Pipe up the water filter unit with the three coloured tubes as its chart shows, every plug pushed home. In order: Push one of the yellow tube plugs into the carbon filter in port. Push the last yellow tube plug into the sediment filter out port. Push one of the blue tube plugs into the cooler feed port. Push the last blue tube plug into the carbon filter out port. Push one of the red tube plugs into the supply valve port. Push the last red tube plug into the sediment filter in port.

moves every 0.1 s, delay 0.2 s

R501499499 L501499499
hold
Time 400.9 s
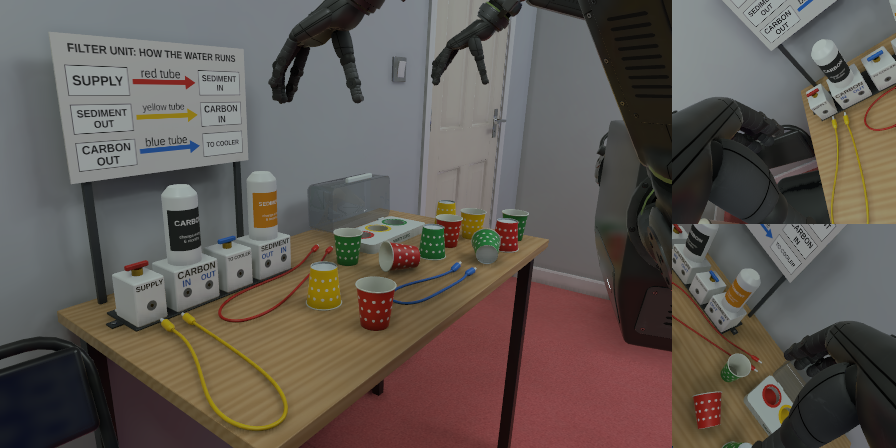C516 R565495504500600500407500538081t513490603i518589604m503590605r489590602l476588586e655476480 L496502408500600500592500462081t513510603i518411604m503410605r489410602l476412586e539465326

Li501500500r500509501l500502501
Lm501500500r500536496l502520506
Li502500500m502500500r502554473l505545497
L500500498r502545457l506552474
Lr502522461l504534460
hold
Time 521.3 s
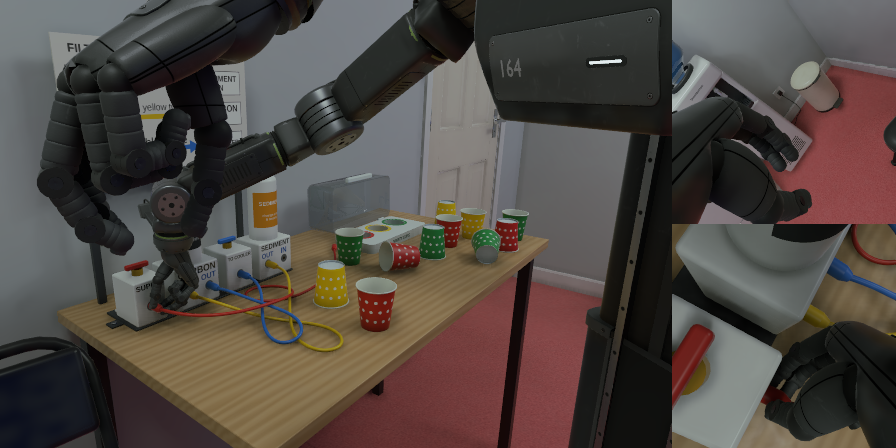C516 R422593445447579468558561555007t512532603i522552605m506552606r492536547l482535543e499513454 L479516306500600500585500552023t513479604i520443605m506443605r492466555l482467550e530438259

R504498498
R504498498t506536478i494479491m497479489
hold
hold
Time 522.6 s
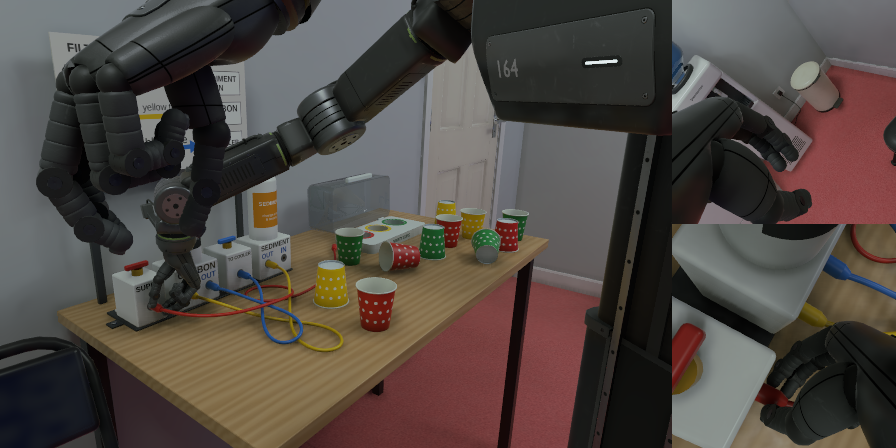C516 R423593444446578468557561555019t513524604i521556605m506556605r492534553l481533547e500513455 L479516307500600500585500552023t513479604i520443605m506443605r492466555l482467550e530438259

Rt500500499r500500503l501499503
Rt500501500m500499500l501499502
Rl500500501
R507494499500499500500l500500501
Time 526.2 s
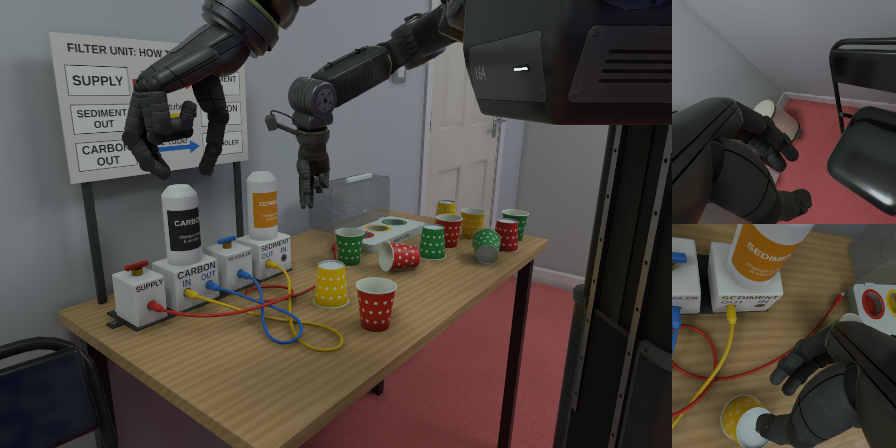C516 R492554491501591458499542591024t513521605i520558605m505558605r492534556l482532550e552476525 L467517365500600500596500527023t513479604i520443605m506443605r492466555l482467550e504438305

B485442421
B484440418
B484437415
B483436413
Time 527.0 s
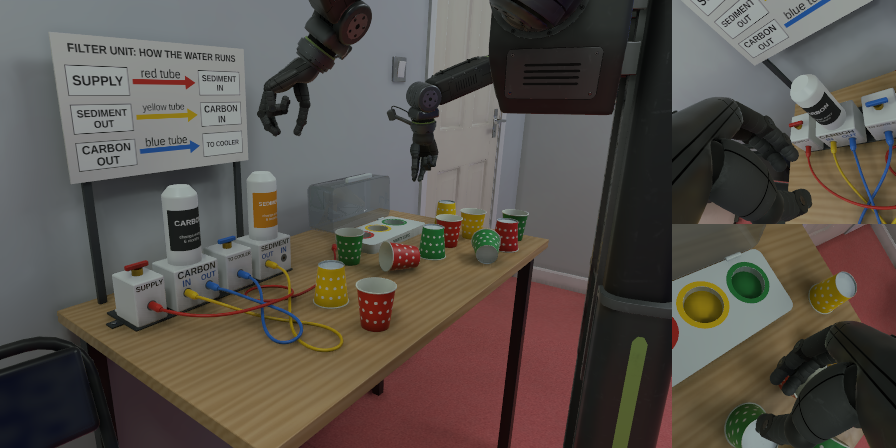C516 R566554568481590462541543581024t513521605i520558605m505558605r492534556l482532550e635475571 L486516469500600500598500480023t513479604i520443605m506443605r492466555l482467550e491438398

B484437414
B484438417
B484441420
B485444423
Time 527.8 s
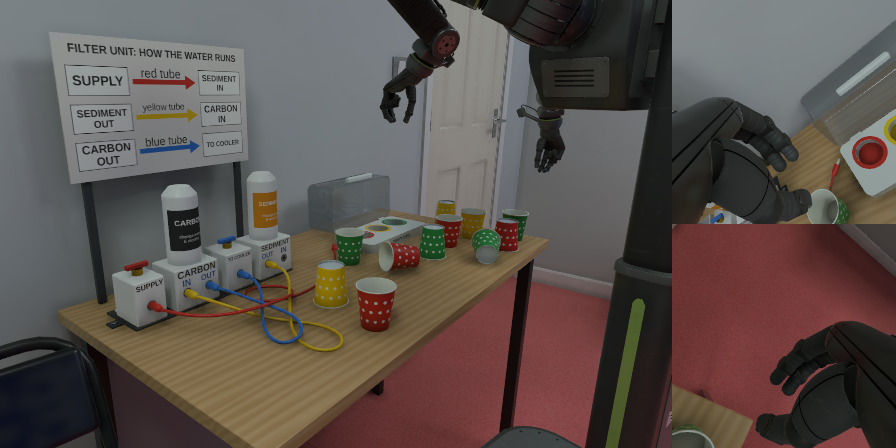C516 R663554602466590474572543554024t513521605i520558605m505558605r492534556l482532550e726476574 L547516548500600500579500438023t513479604i520443605m506443605r492466555l482467550e519438483

B491464450
B492468457
B494473464
B496479471
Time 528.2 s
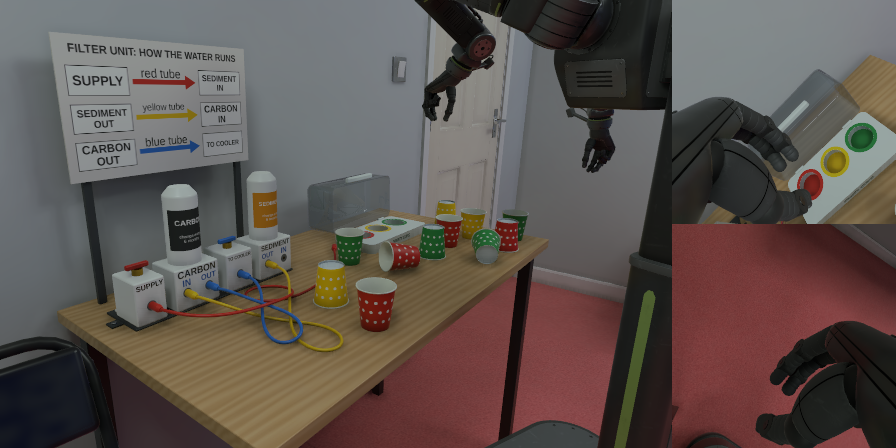C516 R696554603462590480580543543024t513521605i520558605m505558605r492534556l482532550e754476566 L573516567500600500569500427023t513479604i520443605m506443605r492466555l482467550e537438506

B497485479
B498490487
hold
hold
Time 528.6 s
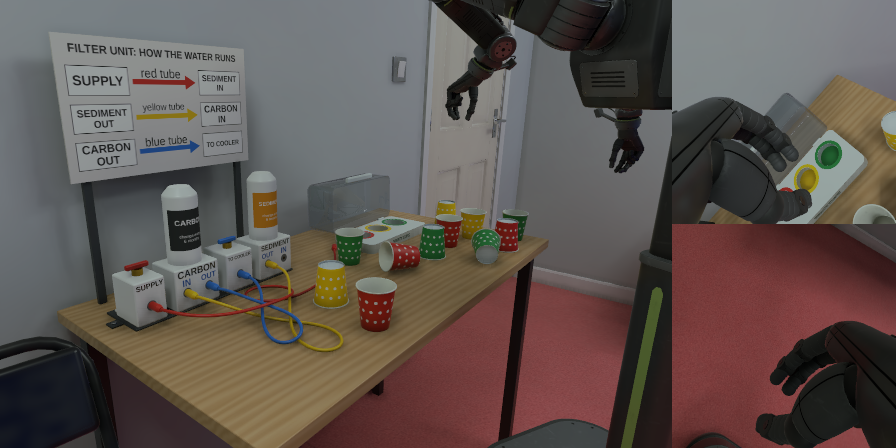C516 R711554602461590482582543537024t513521605i520558605m505558605r492534556l482532550e766476561 L586516574500600500564500423023t513479604i520443605m506443605r492466555l482467550e545438516

hold
hold
hold
hold
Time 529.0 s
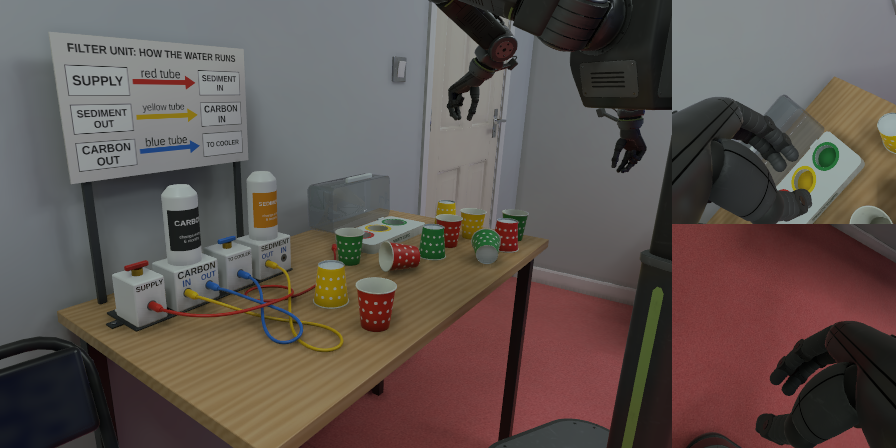C516 R711554602461591482582542537024t513521605i520558605m505558605r492534556l482532550e767476561 L586516574500600500564500423023t513479604i520443605m506443605r492466555l482467550e546438516

L488517490
L475534482
L464549476e476531482
L460552474500499500500e477533480
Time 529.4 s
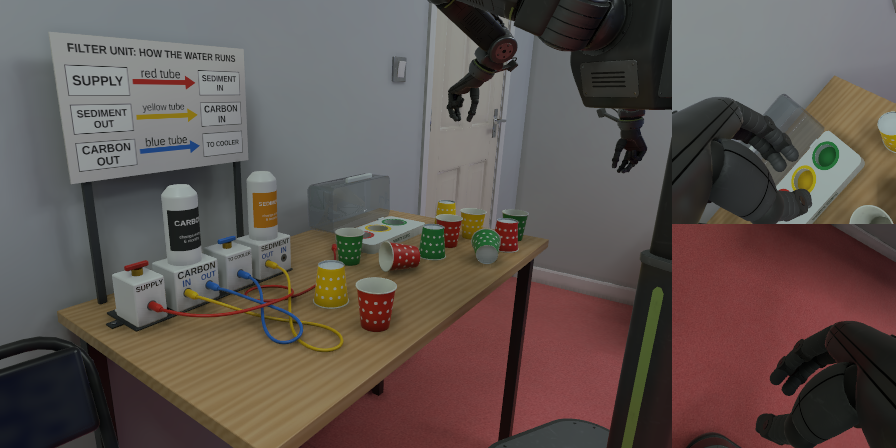C516 R711554602461590482582543537024t513521605i520558605m505558605r492534556l482532550e767476561 L583521572500600500564500423023t513479604i520443605m506443605r492466555l482467550e543441515

L459552478501497500500e477539477
L459551482501494500500e475549471
L456550489502491499500e477557467
L452549493502488499500e482555468
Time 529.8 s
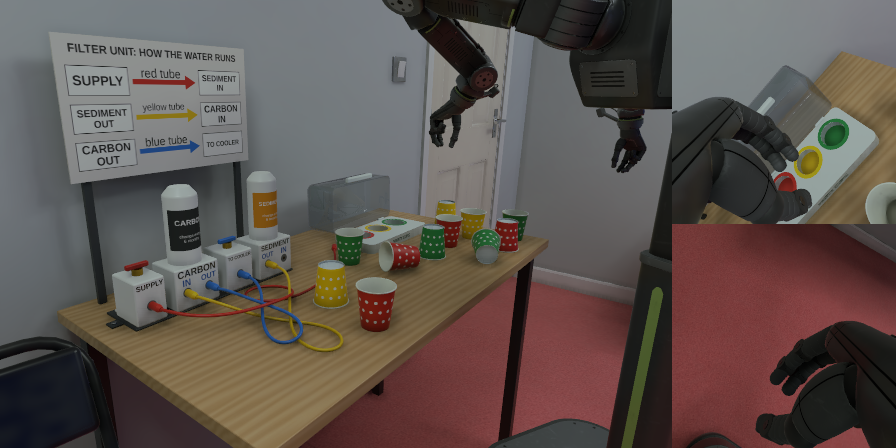C516 R711554602461590482582543537024t513521605i520558605m505558605r492534556l482532550e767476561 L570538565500600500566500425023t513479604i520443605m506443605r492466555l482467550e535453507

Re500501500 L447548498503486499500e488550471
L446547500503484499500e493544477
L445545502504483499500e497539483
L445544501504482500500e500530492
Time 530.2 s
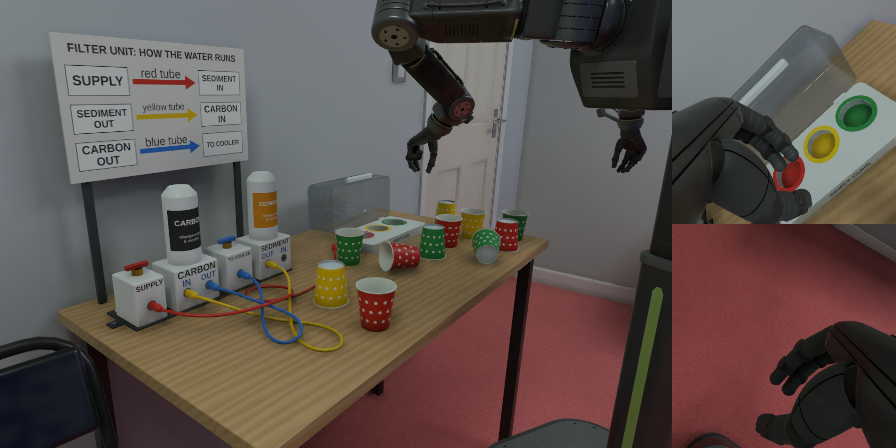C516 R711554602461590482582543537024t513521605i520558605m505558605r492534556l482532550e767476561 L554554564502600503576500435023t513479604i520443605m506443605r492466555l482467550e530470498

L445542498504481500500
L445539494504480500500
L445536486504478500500
L445532480504476500500
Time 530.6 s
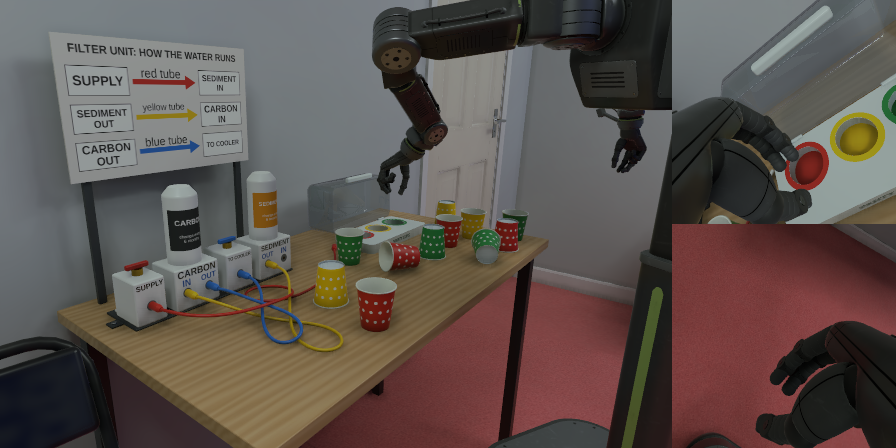C516 R711554602461590482582543537024t513521605i520558605m505558605r492534556l482532550e767476561 L536568564502600506588502452023t513479604i520443605m506443605r492466555l482467550e531479495

L444528473503475500500e501513493
L444526470503474500500e501511494
L448526469503476500500e502512497
L453528471502478501500
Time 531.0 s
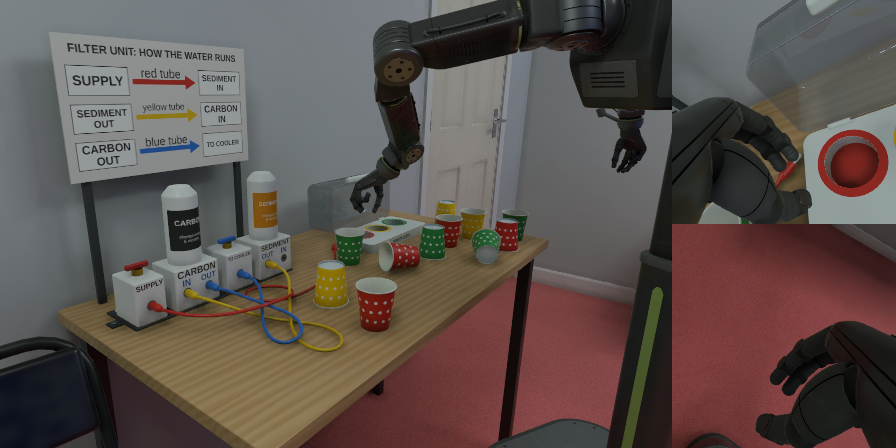C516 R711554602461591482582543537024t513521605i520558605m505558605r492534556l482532550e767476561 L518579557500600510597502477023t513479604i520443605m506443605r492466555l482467550e531484492

L462531476502482501500
L470532482502485501500
L482523489
L492512495
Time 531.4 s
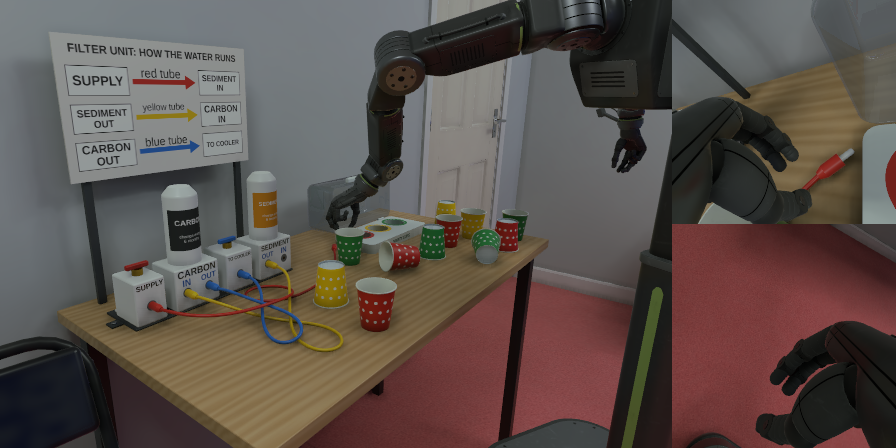C516 R711554602461591482582543537024t513521605i520558605m505558605r492534556l482532550e767476561 L504589548497599512600503499023t513479604i520443605m506443605r492466555l482467550e532490493

L498504498
L500501499500499500500
Ll500501501
L500500500
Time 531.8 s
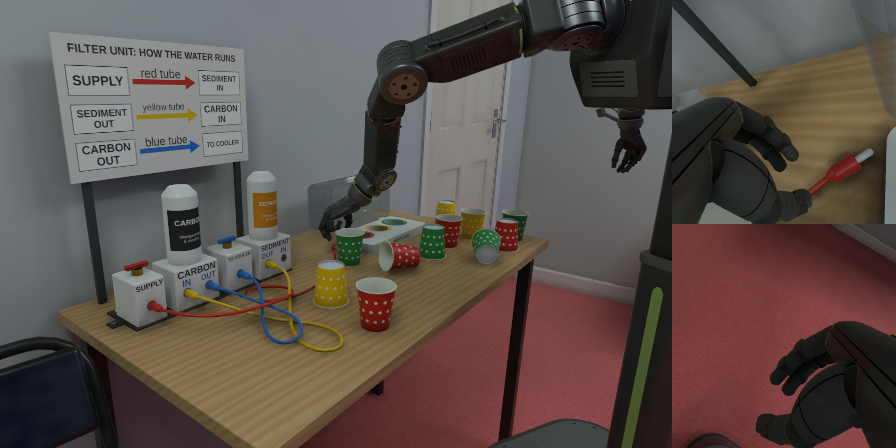C516 R711554602461590482582543537024t513521605i520558605m505558605r492534556l482532550e767476561 L502592547496599512600503503023t513479604i520443605m506443605r492466555l482467549e533492494

Ll501501501
L500502504501501500500l501500501
L499507511501503500500
L499512516502504500500
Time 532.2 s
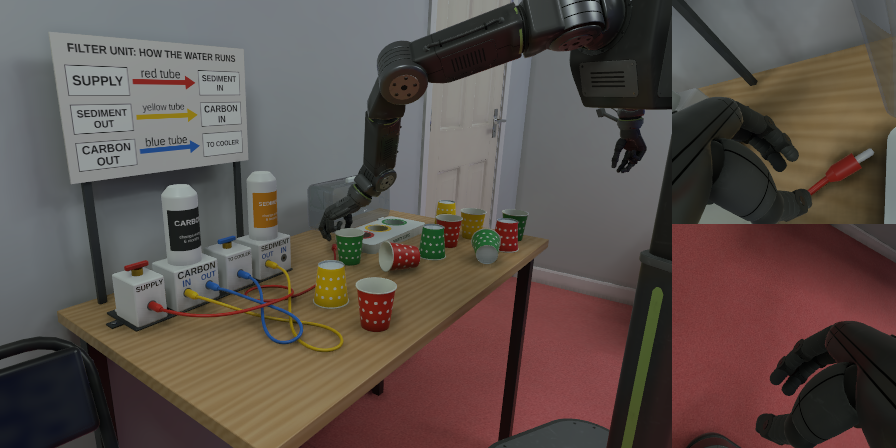C516 R711554602461591482582543537024t513521605i520558605m505558605r492534556l482532550e767476561 L501592547497599512600503503023t513479604i520443605m506443605r492466555l483468550e533492494

L498516519502505500500
L498516516502504501500
L499516511
L500515505l500500499
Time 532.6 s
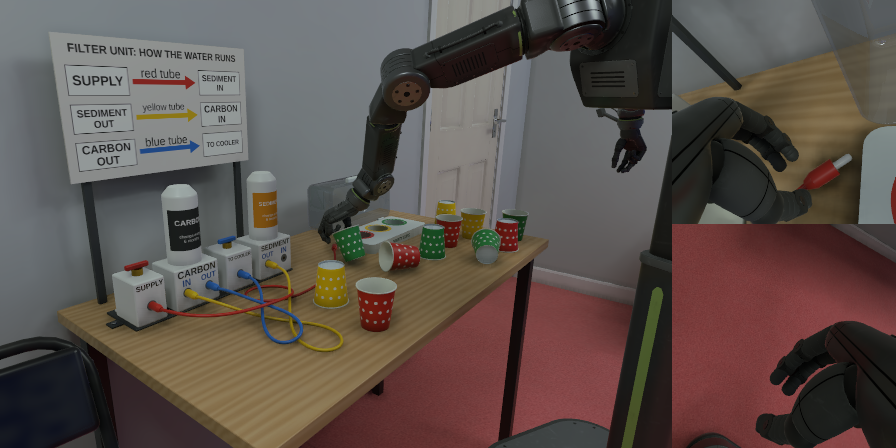C516 R711554602461591482582543537024t513521605i520558605m505558605r492534556l482532550e767476561 L501597553497599514600503499023t513479604i520443605m506443605r492466555l483468551e536497499

L500513501
L500510500501500500500e506507508
hold
hold
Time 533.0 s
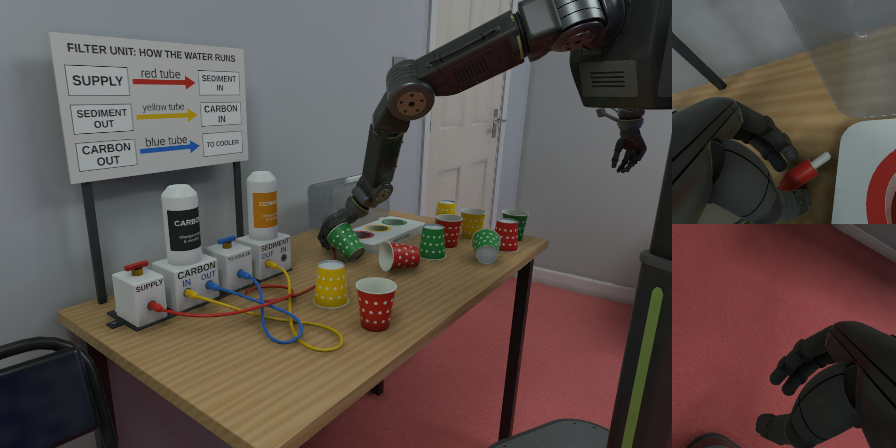C516 R711554602461591482582543537024t513521605i520558605m505558605r492534556l482532550e767476561 L500601554497599514600504498023t513479604i520443605m506443605r492466555l483467550e539501502

hold
hold
Lt500498501i500503500m500502501
L500501498t500496500i500505500m500504500
Li500505500m500504500
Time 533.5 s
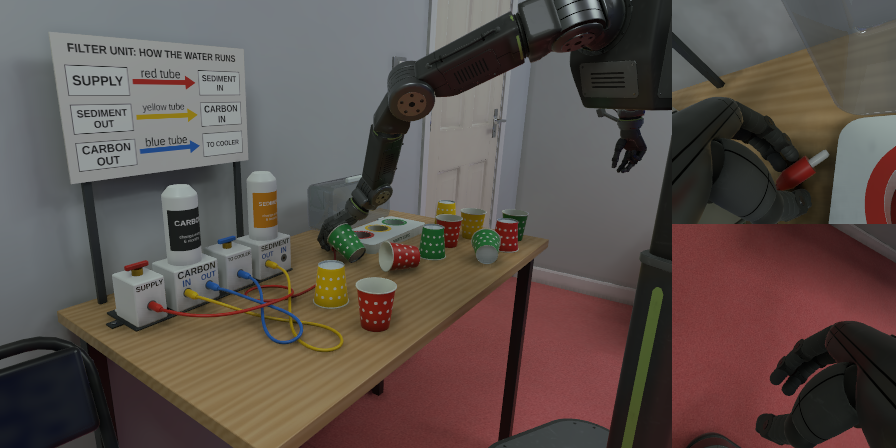C516 R711554602461590482582543537024t513521605i520558605m505558605r492534556l482532550e767476561 L501602554497599515600503498023t513479604i520443605m505443605r492466555l483467550e539501502

Lt500494500i500505500m500505500
Li500505500m500505500
Lt500496500i500505500
Lt500498500i500503500m500505500
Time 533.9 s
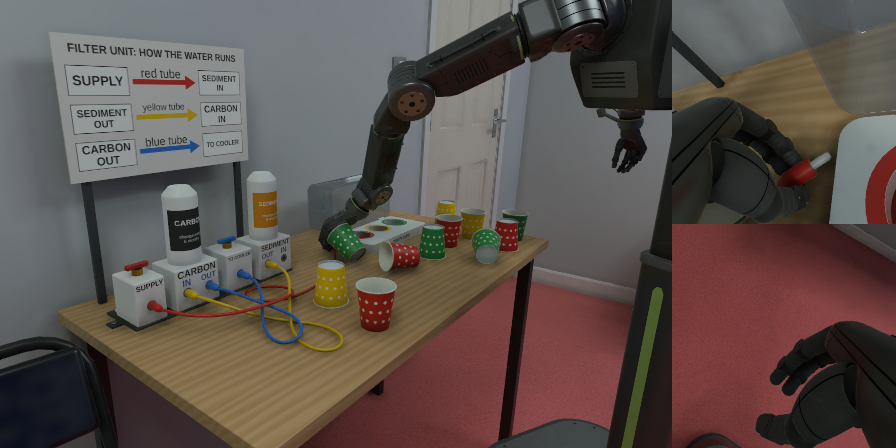C516 R711554602461590482582543537024t513521605i520558605m505558605r492534556l482532550e767476561 L501602554497599515600503498014t513475605i520449606m506448605r492466555l483467550e539501502

Lt500499499i500500499m500505500
Lt500494499i499504499m500501500
Lt501485496i499508498m499504498r500500499l500499499
Lt502477492i498512496m499507496r500500497l500500498
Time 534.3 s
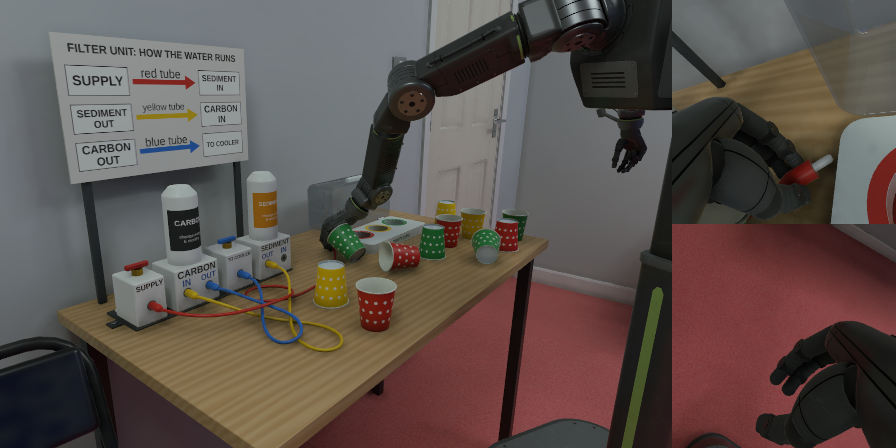C516 R711554602461590482582543537024t513521605i520558605m505558605r492534556l482532550e767476561 L500602554497599515600504498012t513475605i520450605m506451605r492466555l483467550e539501502

Lt502475490i498513495m499510495
Li497513495m499510495l500500498
Lr500500498l501500498
Li497513495r500500498
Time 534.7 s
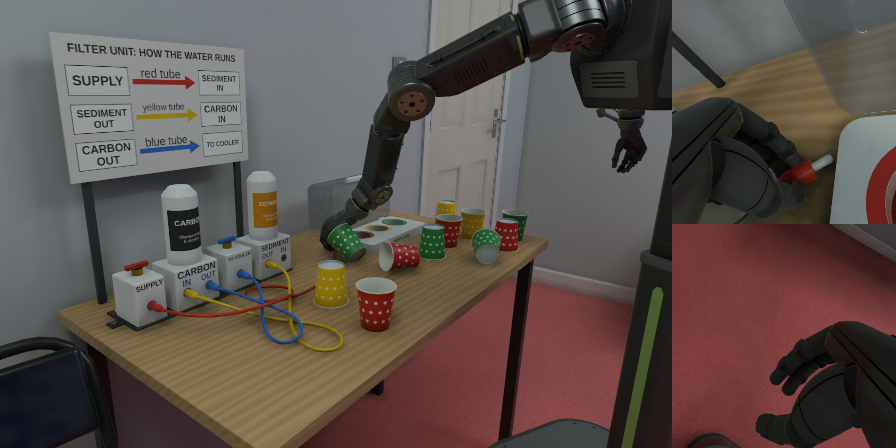C516 R711554602461590482582543537024t513521605i520558605m505558605r492534556l482532550e767476561 L501602554497599515600503498009t513472605i521451606m505451605r492467552l482467548e539501502

Lr500500498l500500498
L501500498501500501500
L501496497504500504500r499500498l500500498
L502493496507500507500e497502486
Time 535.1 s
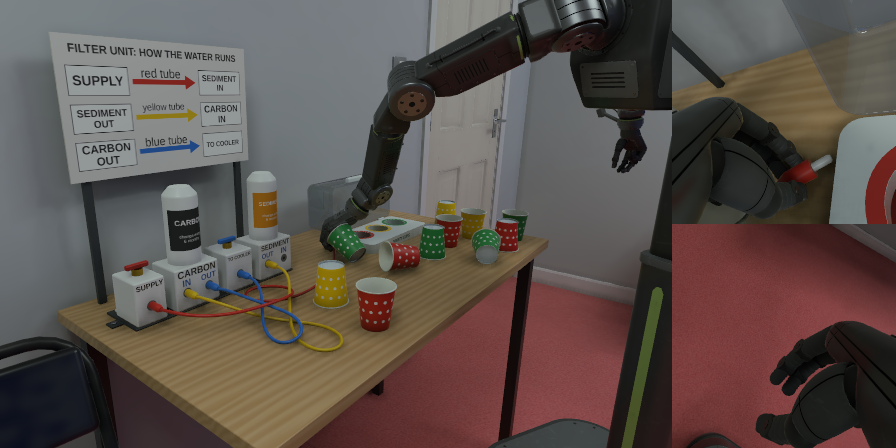C516 R711554602461590482582543537024t513521605i520558605m505558605r492534556l482532550e767476561 L501602554497599515600504498009t512472605i520451606m504451605r492467550l482467546e539501502

L503489496509500509500e496503482
L504488495511500511500e496504480
L504487496512500512500i497514494r500499499l500499499e497506480
L505487495512500512500e498508479
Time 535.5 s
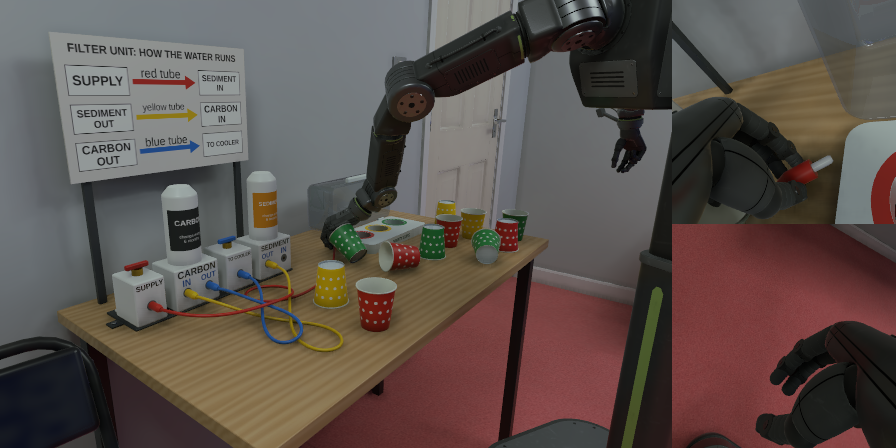C516 R711554602461591482582543537024t513521605i520558605m505558605r492534556l482532550e767476561 L501599553488597523599513499009t512472605i520451606m504451605r492467549l482467544e538501497

L505487495512500512500e500510479
L505487494513500512500e502511479
L506487494513500512500e503512480
L506488493513500512500t504477491r500499499l500499499e504513481
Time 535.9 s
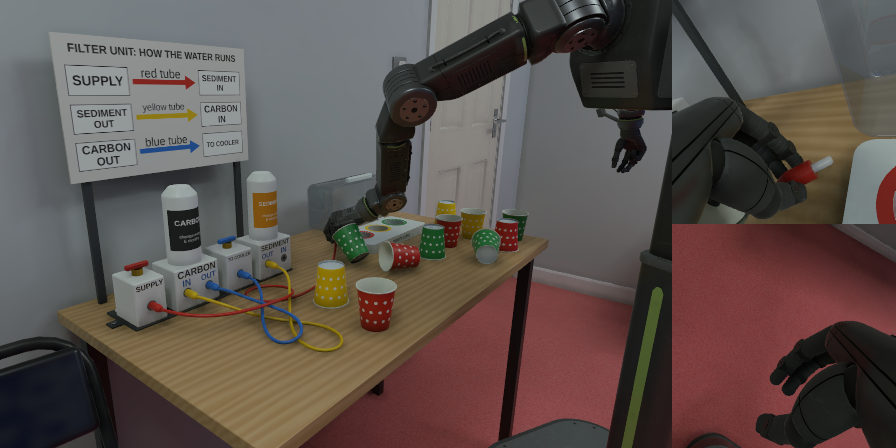C516 R711554602461590482582543537024t513521605i520558605m505558605r492534556l482532550e767476561 L502595553475590535597526501009t512472605i520452606m504451605r492466548l482466544e537504490

L507488493513500513500e506515483
L507489492513500513500e507514484
L507490492512500512500e508514486
L506492493510500510500r500499500e507512489
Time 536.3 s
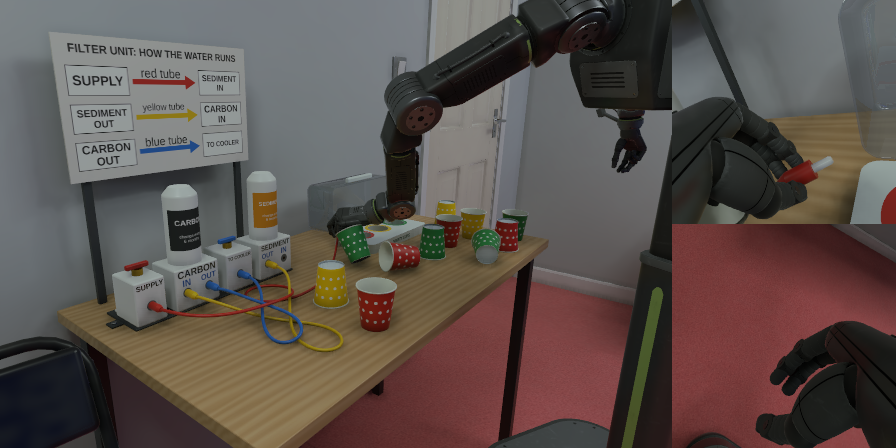C516 R711554602461591482582543537024t513521605i520558605m505558605r492534556l482532550e767476561 L504591551464581547592538505009t512472605i520452606m504451605r492465547l482465543e539508484

hold
hold
Lt504480492i497512495m500509496
Lt504483494i498511496m500507497
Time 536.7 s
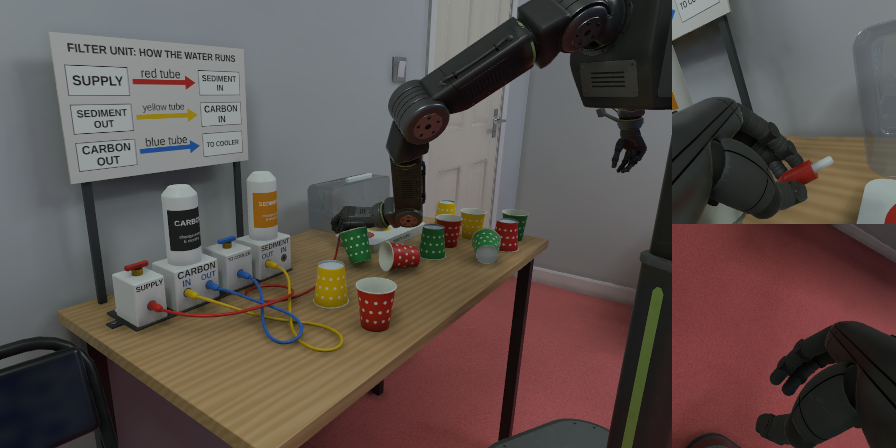C516 R711554602461591482582543537024t513521605i520558605m505558605r492534556l482532550e766476561 L505588550457573553589546509009t512472605i520452606m504451605r492464547l482465543e541511482

Li498511496
L500499498
L500494498497500497500e496494493
L499487499493500493500e492488487
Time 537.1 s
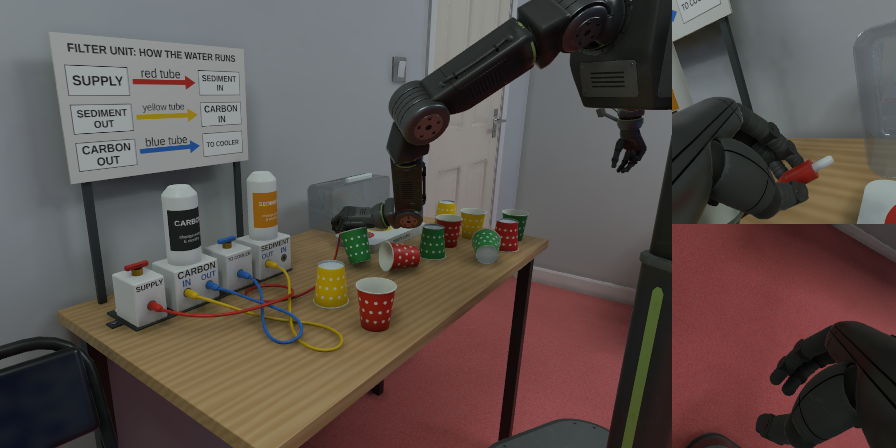C516 R711554602461591482582543537024t513521605i520558605m505558605r492534556l482532550e766476561 L505588550457573553588546509009t513473605i521451606m505451605r492464547l482465543e541511481

L498480500488500488500
L497475502485500485500t503480493i497512495m500508497
L495471505482501482500t503478492i497514495m500509496
L494469506480501479500t503476491i497515494m500510496
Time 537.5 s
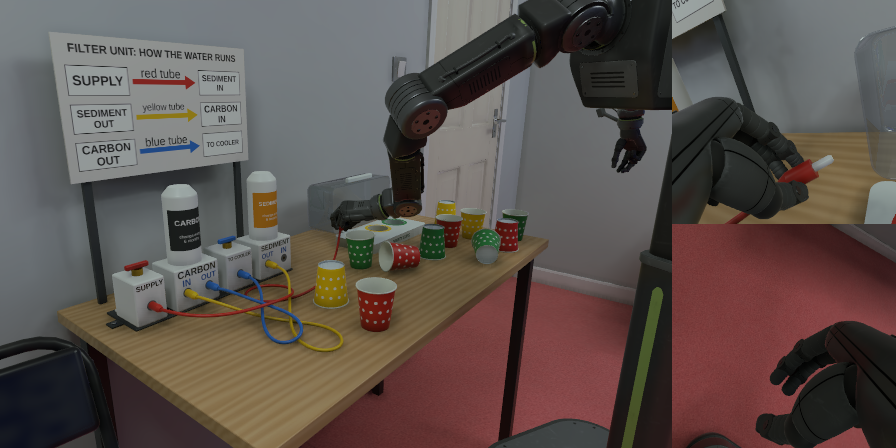C516 R711554602461591482582543537024t513521605i520558605m505558605r492534556l482532550e767476561 L505584549465582545593537505009t513473605i521451606m505451605r492464547l482465543e537505477

L492466508478500476500m500510495
L492466508477500476500t504476490i496514494
L494474507483501481500
L497484504
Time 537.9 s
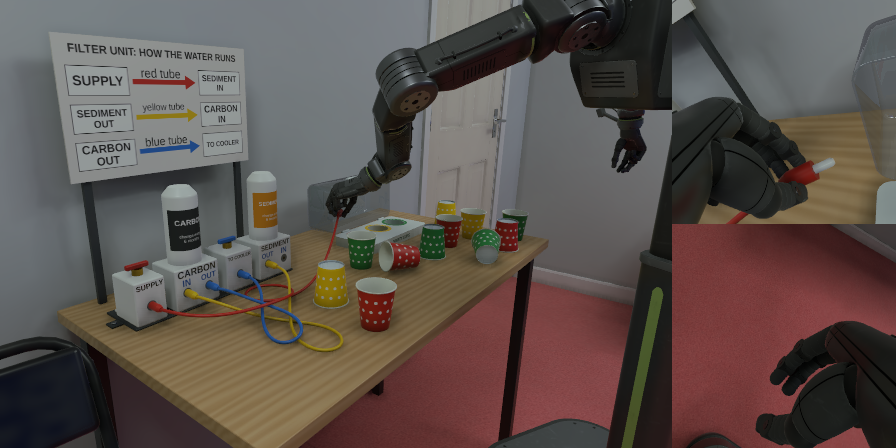C516 R711554602461591482582543537024t513521605i520558605m505558605r492534556l482532550e767476561 L503574551487596523599514499008t512473605i522453606m506451605r492464547l482465543e533495477

hold
Lt505482494i497511496m499507497
hold
L501500499
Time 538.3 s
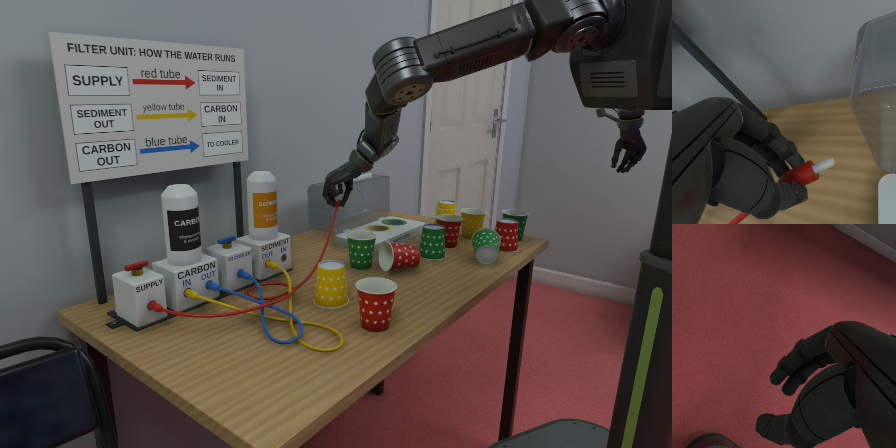C516 R711554602461591482582543537024t513521605i520558605m505558605r492534556l482532550e767476561 L502570552497599515600504497009t512473605i521452606m506451605r492464547l482465543e532492477

hold
hold
L501500499
L502500499
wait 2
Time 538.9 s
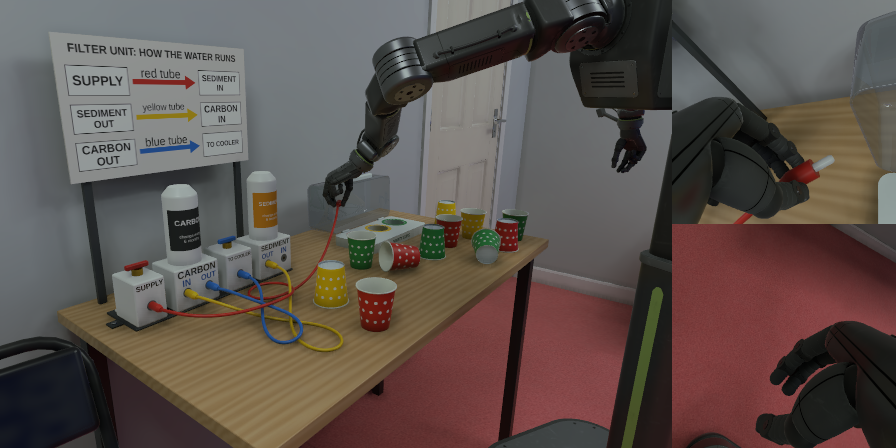C516 R711554602461591482582543537024t513521605i520558605m505558605r492534556l482532550e767476561 L503571552497599515600504498009t513473605i521452606m506451605r492464547l482465543e532492478

hold
L496486495
L491473490
L484460483
